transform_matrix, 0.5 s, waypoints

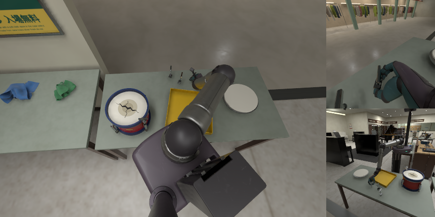R 499 -501 64, 61 4 -79, 3 -100 -3, 31, tips 15 24 124, 23 69 125, 7 70 125, -10 43 56, -22 42 51. Base. Head -33 63. Camera -5 116 1020, 37 -24 -90, -54 -84 0
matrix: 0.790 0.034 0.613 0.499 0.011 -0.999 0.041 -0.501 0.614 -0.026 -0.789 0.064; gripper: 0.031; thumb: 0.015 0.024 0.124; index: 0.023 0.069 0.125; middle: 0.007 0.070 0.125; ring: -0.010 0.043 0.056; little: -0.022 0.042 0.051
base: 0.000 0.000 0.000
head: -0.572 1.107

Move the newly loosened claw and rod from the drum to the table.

matrix: 0.790 0.030 0.612 0.499 0.010 -0.999 0.036 -0.502 0.613 -0.023 -0.790 0.021; gripper: 0.016; thumb: 0.016 0.041 0.120; index: 0.023 0.062 0.124; middle: 0.006 0.061 0.123; ring: -0.010 0.041 0.057; little: -0.021 0.041 0.052
head: -0.566 1.106
